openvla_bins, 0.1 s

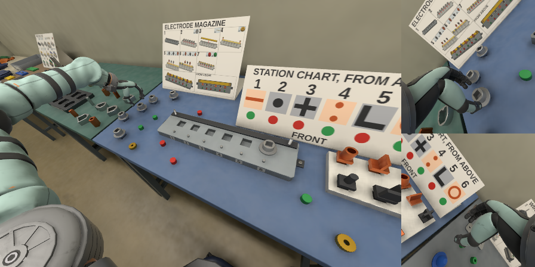R 514 35 201, 15 66 73, 28 -74 61, 42, tips 13 12 104, 18 66 105, 3 66 106. L -286 -150 647, 16 67 73, -48 70 -53, 43, tips 12 -12 104, 18 -67 105, 4 -67 105. Base. Head 30 32. Camera 388, -16 -67 -73

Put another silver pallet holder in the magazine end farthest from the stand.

128 128 128 128 128 128 131 128 128 128 128 128 128 128 128 128 128 128 128 128 128 128 135 128 128 128 128 128 128 128 128 128 128 128 128 128 128
